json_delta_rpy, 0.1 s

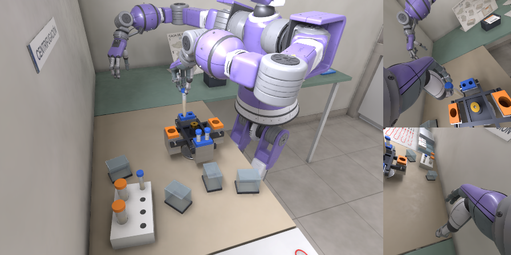R 409 -432 253, 0 0 -100, 76 64 0, 81, tips 15 -1 125, 24 95 126, 6 95 125, -10 40 66. L 301 -79 275, 1 0 -100, 5 100 0, 14, tips 15 -31 124, 24 -60 126, 6 -60 125, -10 -42 56. Base. Camera 733 610 657, -46 -68 -56, -83 56 0

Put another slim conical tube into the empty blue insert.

{"left": {"position": {"x": -13.0, "y": -9.6, "z": -1.6}, "rotation": {"roll": -0.1, "pitch": -0.2, "yaw": -2.7}, "grip": 0.01}}
